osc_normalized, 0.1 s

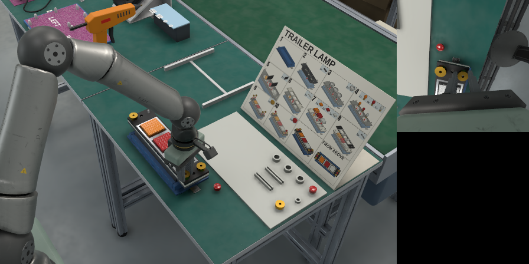R 521 79 79, 0 0 -100, -96 -29 0, 23. Base. Camera 36 -634 1089, 42 57 -70, 81 -59 1

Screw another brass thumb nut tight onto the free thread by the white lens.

[0.000, 0.000, 0.000, 0.002, 0.000, -0.307, 0.66, 0.000, 0.000, 0.000]
